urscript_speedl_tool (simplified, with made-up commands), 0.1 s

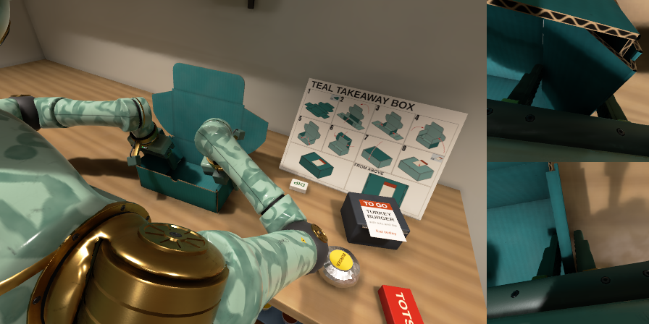R -1 498 551, 21 93 30, 94 -11 -32, 18. L -215 486 628, 14 93 34, -93 0 37, 67. Base. Camera 523, 4 60 80, 100 -6 0

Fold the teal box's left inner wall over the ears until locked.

right: speedl(in_tool([0.000, 0.000, 0.000, 0.00, 0.00, 0.00]), a=5)
right: rq_move(215)
left: speedl(in_tool([0.000, 0.000, 0.000, 0.00, 0.00, 0.00]), a=5)
left: rq_move(104)
set_base([0.000, 0.000, 0.00])
